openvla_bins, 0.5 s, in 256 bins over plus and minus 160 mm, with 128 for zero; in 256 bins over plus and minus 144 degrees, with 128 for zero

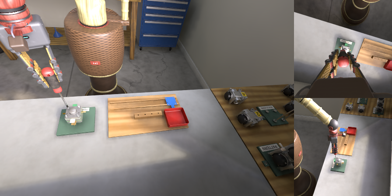R -315 -68 447, -11 61 78, 87 -32 37, 31. Camera 601, 13 -62 -77

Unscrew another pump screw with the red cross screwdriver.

127 131 131 130 118 115 42
